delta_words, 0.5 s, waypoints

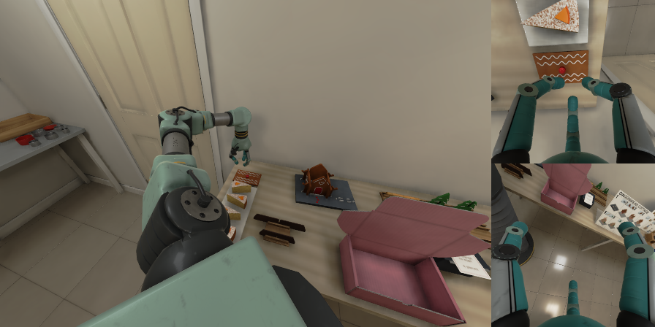R 376 195 -338, 30 65 70, 92 0 -39, 142, tips 0 -82 147, 71 41 147, -71 41 147. L -20 533 648, 0 100 -1, -99 0 -17, 32, tips 0 24 147, 20 -12 146, -20 -12 147. Base. Head 62 40. Camera 1448, 0 64 76, 100 0 0

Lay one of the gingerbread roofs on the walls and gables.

R right 0 tipaway 0 L right 29 down 66 near 4 tipaway 1 ccw 3 open 1i499500500m500500500 B500500500
